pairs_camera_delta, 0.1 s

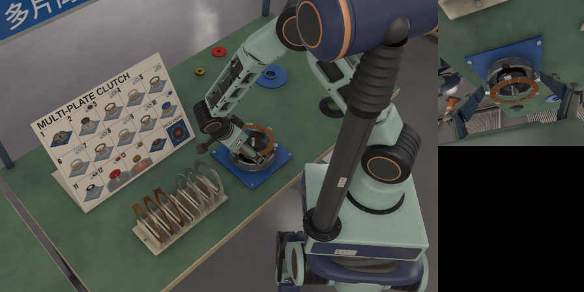R 77 8 1364, 37 29 88, -68 -56 47, 133. Base. Camera 1130, 0 -63 -78

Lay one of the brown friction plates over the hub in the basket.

position x=+0 y=+3 z=+3 rotation rx=+0.2 ry=-0.2 rz=+0.2 grip=-11 | base forward=+0 left=+0 turn_left=+0.0
